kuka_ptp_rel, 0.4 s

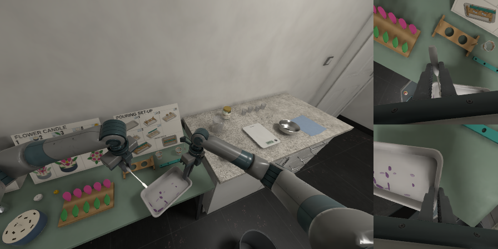R joints 42 23 -58 101 67 -95 26, 498 -39 944, -20 28 -94, 56 -75 -34, 9. L joints 67 44 -76 129 65 -106 131, 498 233 1078, 14 17 -98, 79 -62 1, 15. Torso joints 900. Base. Head -6 41. Camera 141 -7 1633, 75 -8 -66, -10 -100 0

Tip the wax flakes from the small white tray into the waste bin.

R: PTP_REL {A1 0.16, A2 8.13, A3 -0.82, A4 5.66, A5 5.34, A6 -2.97, A7 -14.97}
R: GRIP(0.0)
L: PTP_REL {A1 21.40, A2 0.98, A3 -9.70, A4 0.76, A5 16.05, A6 4.74, A7 3.64}
L: GRIP(0.0)
